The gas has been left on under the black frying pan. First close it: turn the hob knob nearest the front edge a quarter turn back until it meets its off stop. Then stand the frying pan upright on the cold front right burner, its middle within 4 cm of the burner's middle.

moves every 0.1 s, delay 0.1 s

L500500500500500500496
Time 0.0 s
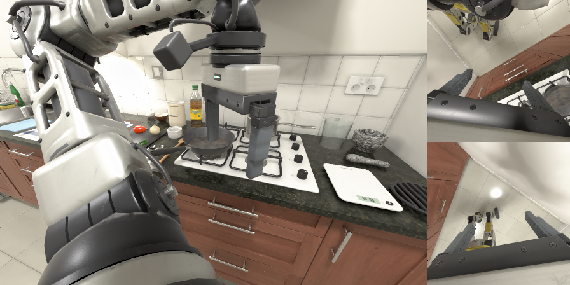C527 R611537197500600500545500411110e574498137 L505534307500600500455500589110e437494325

L505503505500495499500
L512507513500487498493
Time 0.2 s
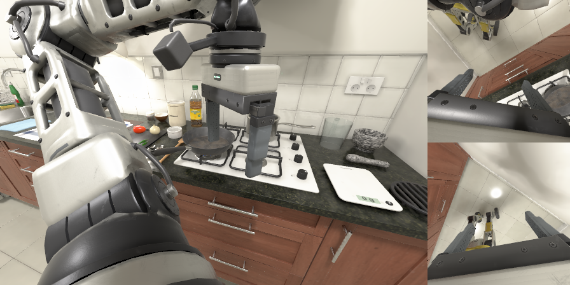C527 R611537197500600500545500411110e574498137 L506534308501600500453500588106e438494325

L520510521499480496500
L526513527499474495493
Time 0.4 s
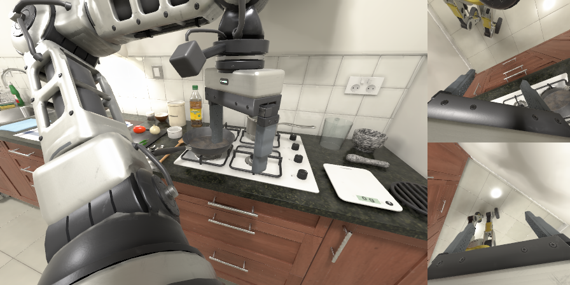C527 R611537197500600500545500411110e574498137 L509536310502600500444501583099e438494326

L531516531499469494500e511491500
L533517533498467493492e514489500
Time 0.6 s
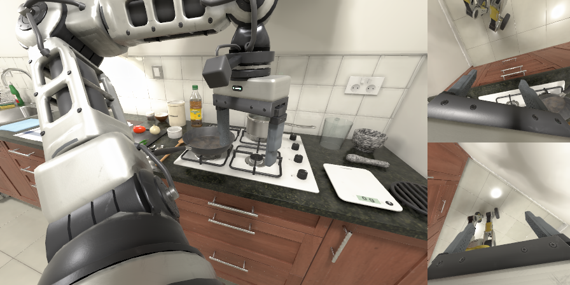C527 R611537197500600500545500411110e574498137 L517540318507600500424505565092e442492326

L534517534497466493500e517489502
L535518535496466493493e521490503
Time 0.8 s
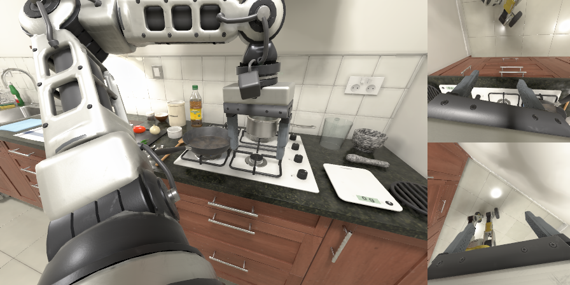C527 R611537197500600500545500411110e574498137 L522543324511599500413509549084e443491326

L535518536495466492500
L535517535495465492492
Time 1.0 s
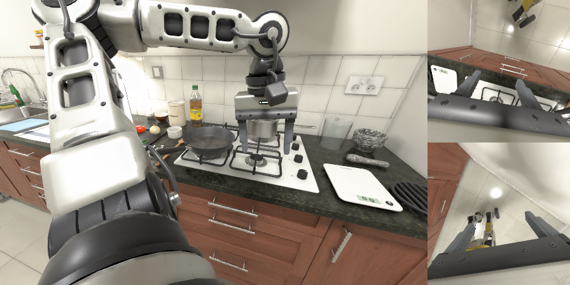C527 R611537197500600500545500411110e574498137 L530547331515599500404515525077e448488327

L534517535494465493500
L534517535493466493493
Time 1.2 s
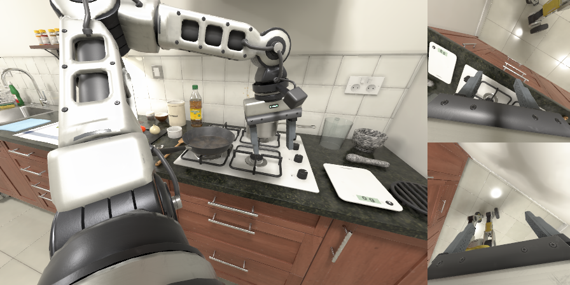C527 R611537197500600500545500411110e574498137 L539551341522598500403522492069e457486329

L535517536492467492500
L535517535491467492500e528509515
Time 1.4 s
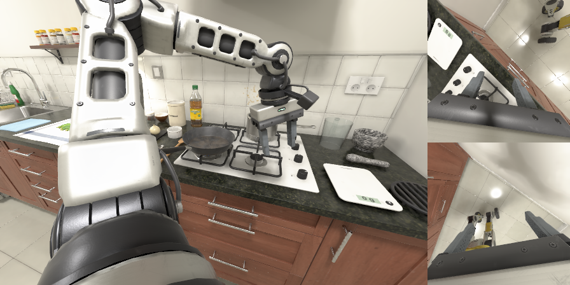C527 R611537197500600500545500411110e574498137 L546555348527596501409525468062e463486331

L535517535490467492500e528512516
L535518535489467492500
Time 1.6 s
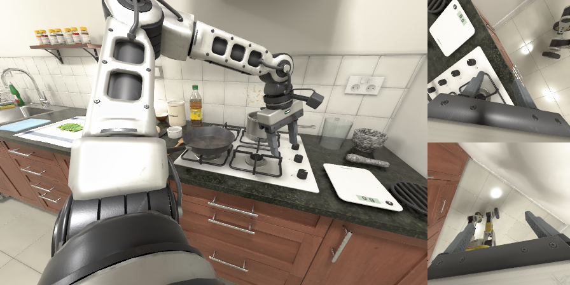C527 R611537197500600500545500411110e574498137 L552558354530595501418526450062e466488333

L535520533488467492500
L534521532488467492500
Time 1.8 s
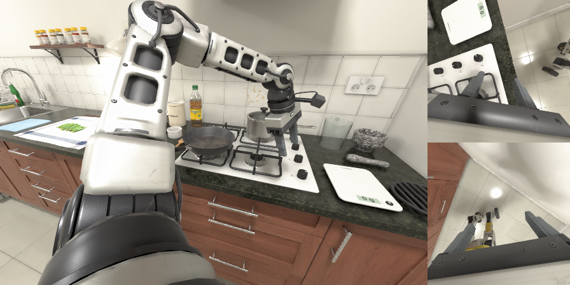C527 R611537197500600500545500411110e574498137 L559562361535594500434525429062e473490336

L534523532487468492500
L534525530486468492500
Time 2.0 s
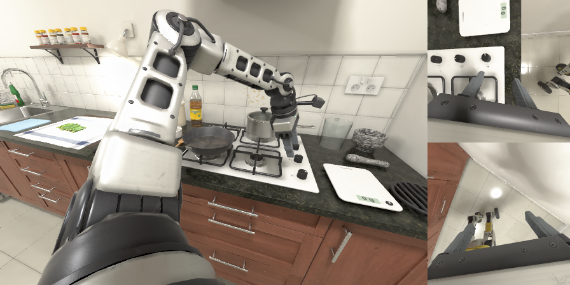C527 R611537197500600500545500411110e574498137 L566567368540592501454521413062e480493338

L531527526486470492500
L528528521487473493500
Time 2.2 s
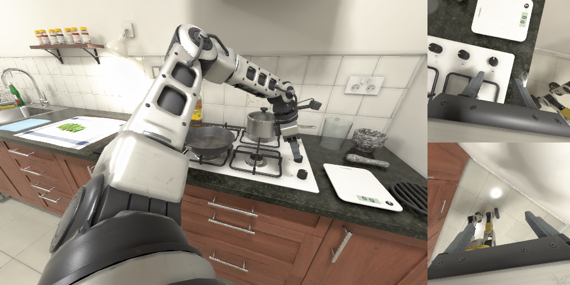C527 R611537197500600500545500411110e574498137 L573573375544590501477513404062e488498341

L522527514490480494500
L515523508494488496500
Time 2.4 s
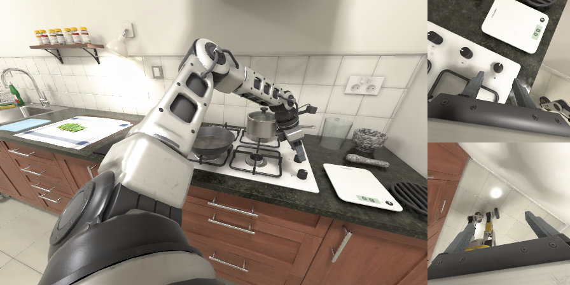C527 R611537197500600500545500411110e574498137 L579579379548588501495504400062e494504342

L509515503497495498500
L504506501
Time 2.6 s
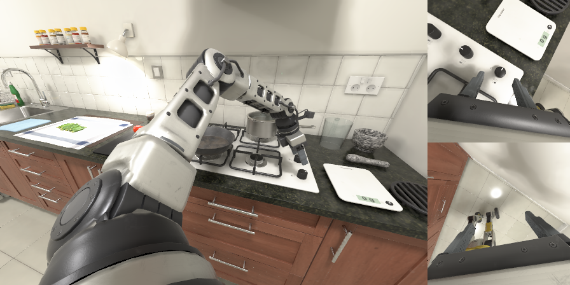C527 R611537197500600500545500411110e574498137 L581584380549587502502500400062e497508343

L501501500
hold
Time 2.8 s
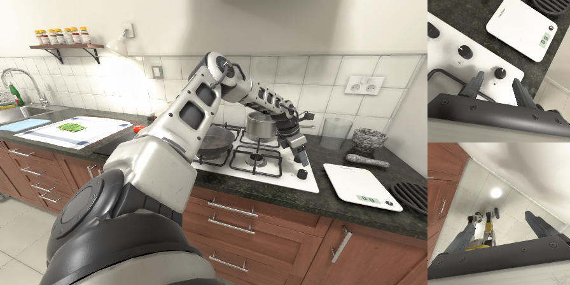C527 R611537197500600500545500411110e574498137 L582585380550587501503500400062e498509344

L500500500500500500497
L502507499
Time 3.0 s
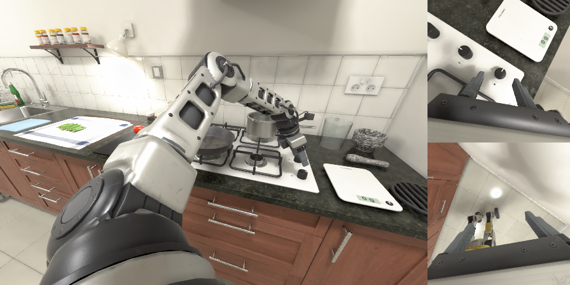C527 R611537197500600500545500411110e574498137 L582585380550587501502500400060e498509344

L505519497
L509528496
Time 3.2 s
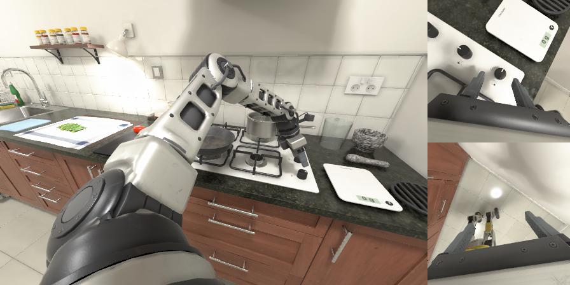C527 R611537197500600500545500411110e575498137 L583588380550587501503500400059e500511344

L511532496
L510529497
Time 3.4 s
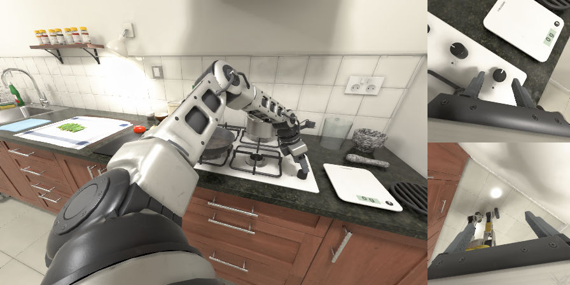C527 R611537197500600500545500411110e574498137 L585595379550587501502500400059e503515344

L508522498500500500471
L505512500
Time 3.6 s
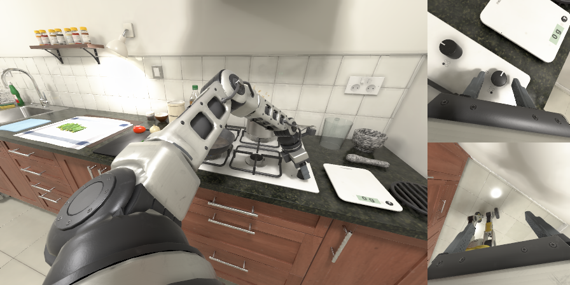C527 R611537197500600500545500411110e574498137 L587599378550587501502500400054e504517344

hold
L501503500
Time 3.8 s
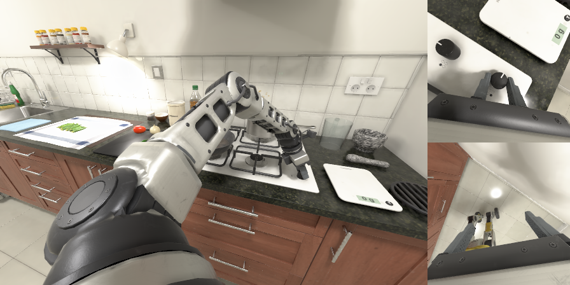C527 R611537197500600500545500411110e575498137 L588601379550587501503500400035e508518343

L501503500500500500500
L500502501499497500500
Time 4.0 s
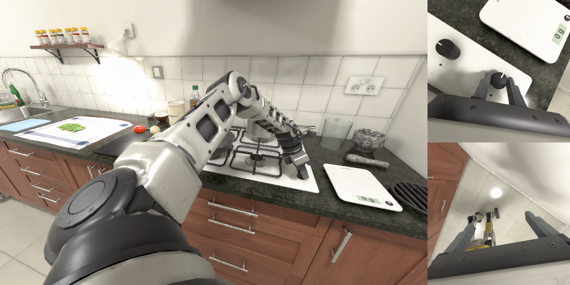C527 R611537197500600500545500411110e575498137 L588600378550587501503500400035e508518343

L500502500499491500500
L500502501499486500500
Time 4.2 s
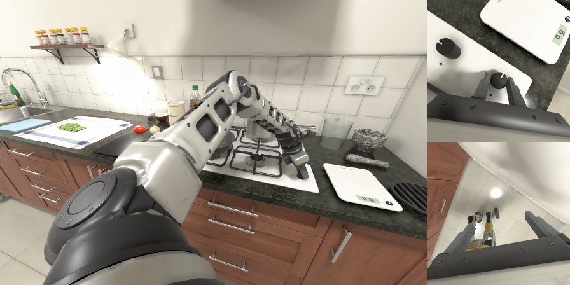C527 R611537197500600500545500411110e575498137 L588600379550587503506500400035e508518343

L500502501499482500500
L500502501499480500500
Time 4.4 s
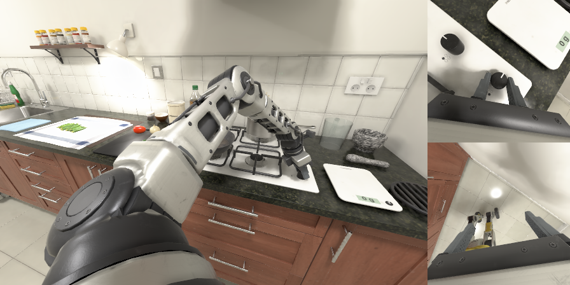C527 R611537197500600500545500411110e575498137 L588600379550586508517499402035e509515342

L500502501499480501500
L500502501499481501500
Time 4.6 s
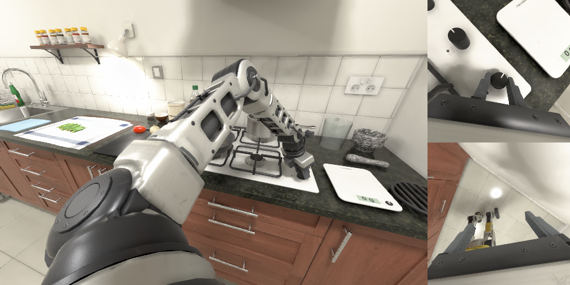C527 R611537197500600500545500411110e575498137 L587600379548586515532499405035e511512339

L499502501499481500500
L499502501500480500500
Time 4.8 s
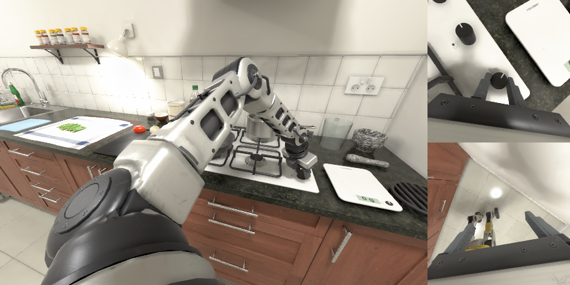C527 R611537197500600500545500411110e575498137 L587600379544587523548499412035e512511338

L499502501500480500500
L499502501499481500500
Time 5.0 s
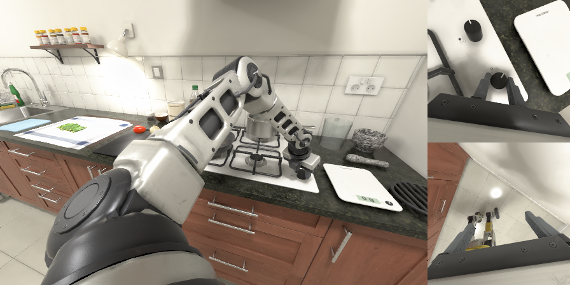C527 R611537197500600500545500411110e575498137 L587600379541587528558499419035e511511338

L499502501499483500517
L499502501499488500500
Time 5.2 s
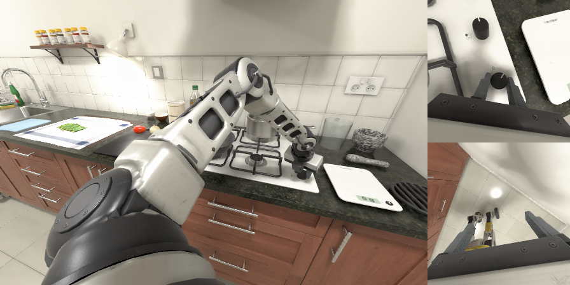C527 R611537197500600500545500411110e574498137 L587600379537587534568499427035e512512338

L499501501499494500500
hold
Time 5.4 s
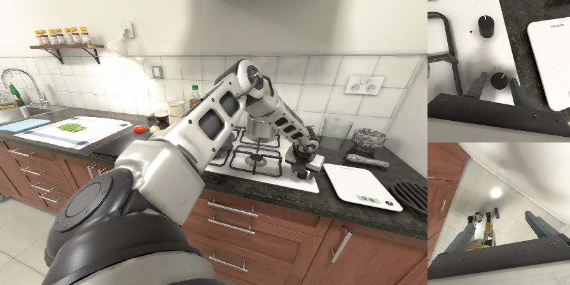C527 R611537197500600500545500411110e574498137 L587601379534587536574499433052e512513338

hold
L500500500500504500500
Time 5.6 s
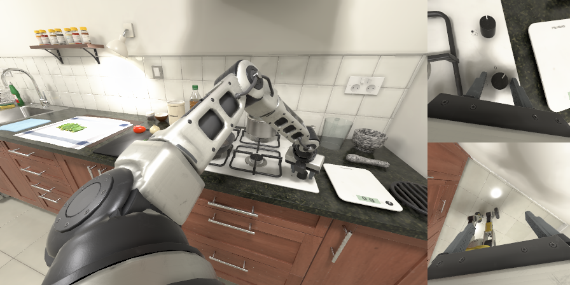C527 R611537197500600500545500411110e574498137 L587601379534587536574499433052e512513339

L500500500500510500500
L500500500500515500500
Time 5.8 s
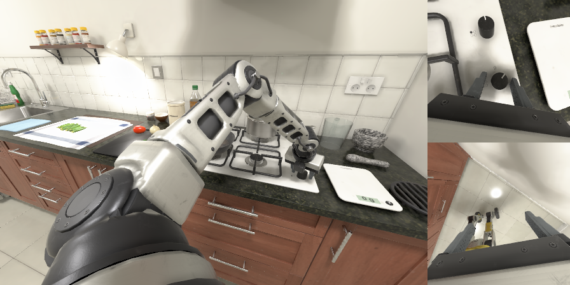C527 R611537197500600500545500411110e574498137 L587601379535587534571499430052e511513339

L501500499500518500500
L501501499500519500500
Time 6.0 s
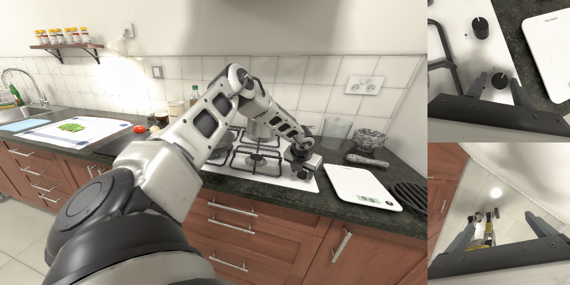C527 R611537197500600500545500411110e574498137 L587601379539587530562499422052e509514341

L500500500500519500500
L500500500500519500500
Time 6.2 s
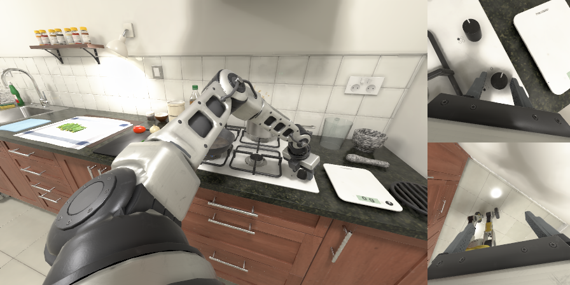C527 R611537197500600500545500411110e574498137 L587601379543587524550499414052e505517344

L500500499500520499500
L500500499500520499500
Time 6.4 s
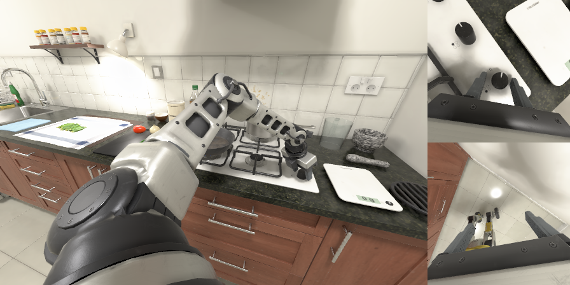C527 R611537197500600500545500411110e574498137 L587601379547587515534498406052e503519345

L500500500500520500500
L501500499500519500500
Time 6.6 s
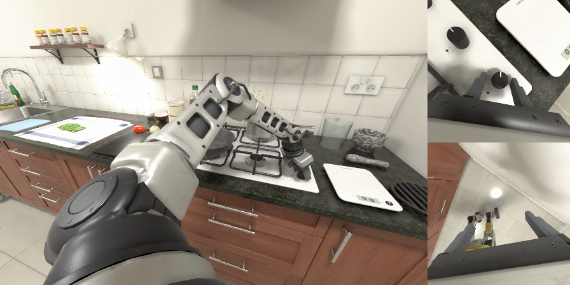C527 R611537197500600500545500411110e574498137 L587601379549587510524498403052e503519345

L501500498500518500500
L500500499501513500500
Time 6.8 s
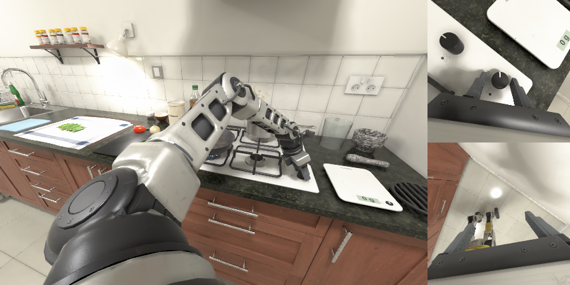C527 R611537197500600500545500411110e574498137 L587601378549587502507498400052e507518343

L501499500501506499500
hold
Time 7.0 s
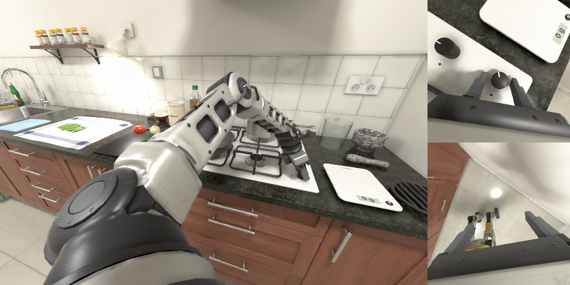C527 R611537197500600500545500411110e574498137 L587601378550587500501499400052e508518343

L500500500
L500500500500500500478
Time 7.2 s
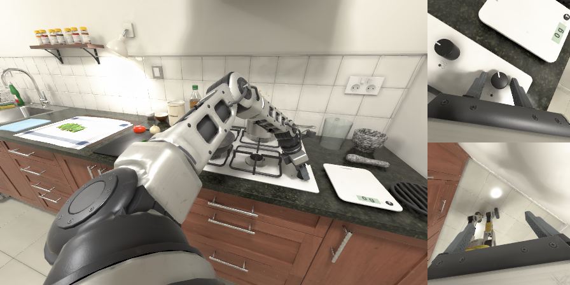C527 R611537197500600500545500411110e574498137 L587601378550587500501499400052e508518343

hold
hold
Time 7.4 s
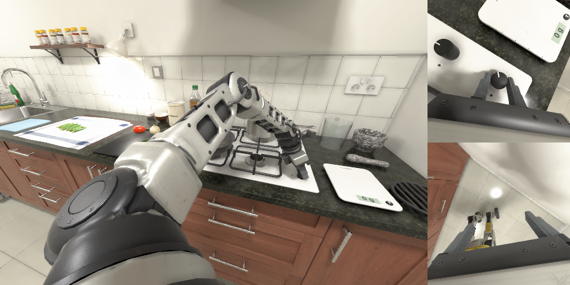C527 R611537197500600500545500411110e574498137 L587601378550587499501499400034e508518343

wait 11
L500500501500495500500
L500500501500490500500
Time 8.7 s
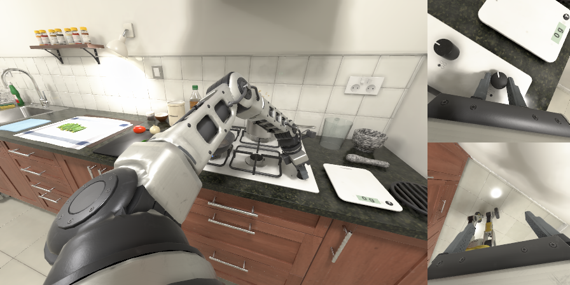C527 R611537197500600500545500411110e574498137 L587601378550587499501499400035e508518343

L500500501500486500500
L500500501500484500500e504489494
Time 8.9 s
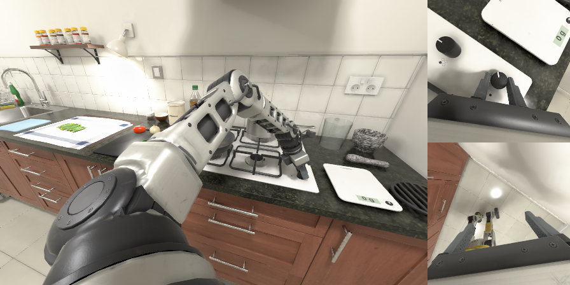C527 R611537197500600500545500411110e574498137 L587601379550587504511499401035e509515341

L500500501500484500500
L500500501500484500500e502493496
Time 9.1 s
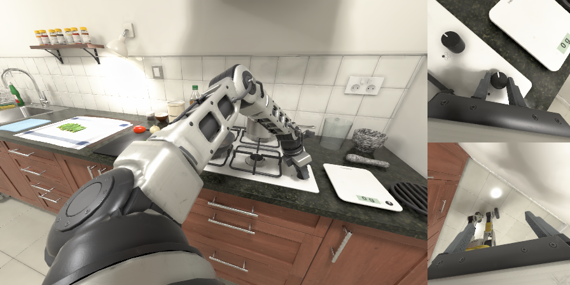C527 R611537197500600500545500411110e574498137 L587601379549587510523499403035e510513340

L500500501501484500500e499496499
L499500501501484500500e499498500
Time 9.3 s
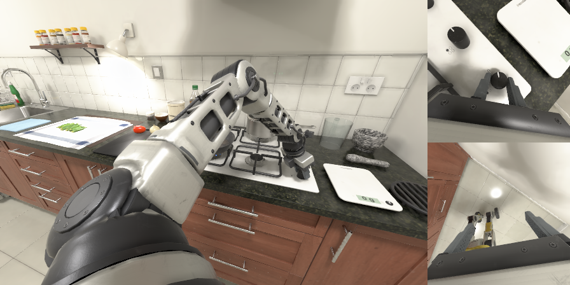C527 R611537197500600500545500411110e574498137 L587601379548587515532499405035e510512340

L499500501500484500500e501498499
L499501501500484500500e501499499
